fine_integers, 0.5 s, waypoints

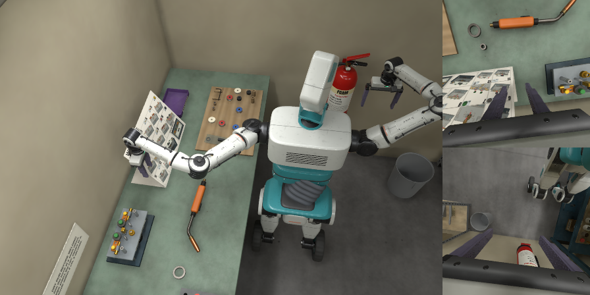R 381 -336 219, 0 0 -100, 0 100 0, 128. L -131 716 189, 0 0 -100, -100 -1 0, 51. Base. Camera -915 107 1600, 55 17 -82, 18 -98 -7
38126,-33557,21908,2,31411,-6,12800,-13131,71592,18870,-22282,22133,-53,5089,0,0,0

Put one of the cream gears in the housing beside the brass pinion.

38179,-33563,21869,4,31414,0,12800,2517,64850,16419,-21382,23021,-29,5089,42,1,0
